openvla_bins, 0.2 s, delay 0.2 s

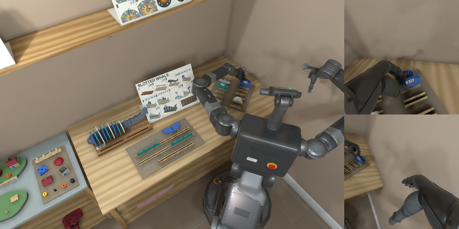R 768 -173 1315, 5 61 79, 37 -74 56, 96, tips 15 -12 123, 21 106 124, 4 106 125, -13 107 122, -28 104 102. L 538 -258 1802, 45 70 56, -46 72 -53, 1, tips 15 -37 124, 24 -54 125, 7 -54 125, -10 -40 61, -21 -40 55. Base. Camera 1360, -4 -62 -79

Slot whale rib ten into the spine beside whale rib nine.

128 128 128 128 128 128 255 128 128 128 128 128 128 128 128 128 128 128 128 128 128 128 100 126 103 127 114 110 0 128 128 128 128 128 128 128 128 128 128 128 127 128 127 127 128 128 128
